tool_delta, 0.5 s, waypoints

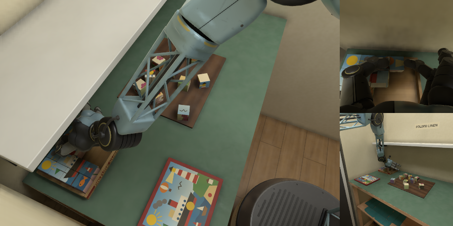R -311 677 361, -71 62 34, 42 -2 91, 35, tips 0 -30 157, 30 111 168, 0 29 160, -30 114 166. Camera 738, 1 84 54, 100 -1 0

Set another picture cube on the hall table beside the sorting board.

R455501397500500500504t500498500i500513490m500502500r500510492
